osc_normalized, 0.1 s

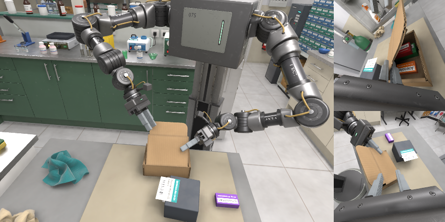R 518 -40 208, 11 67 -74, 95 15 28, 35. L 481 92 120, 74 -55 -39, -59 -25 -77, 6. Camera 1036 288 682, -75 -38 -55, -47 88 4

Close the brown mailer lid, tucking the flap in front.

[-0.076, 0.116, 0.002, -0.001, -0.086, 0.108, 0.36, 0.000, 0.000, 0.000, 0.000, 0.000, 0.000, 0.93]
